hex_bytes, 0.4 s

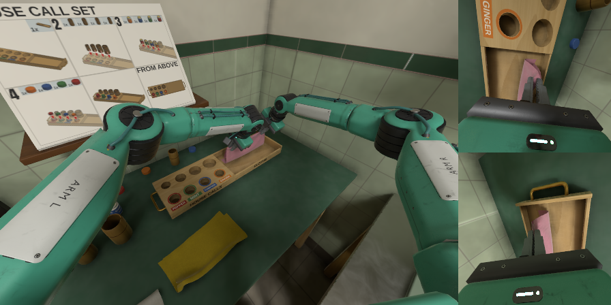R 163 481 729, -30 88 38, 54 48 -69, 2. L 12 483 608, -30 88 36, -55 -47 70, 8. Base. Head -8 40. Camera 1413, 0 65 76, 100 0 0

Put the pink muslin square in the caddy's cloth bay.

7F693785F7A67FF7FEF3A8006CD86785A7F87FAF4A800800800800800
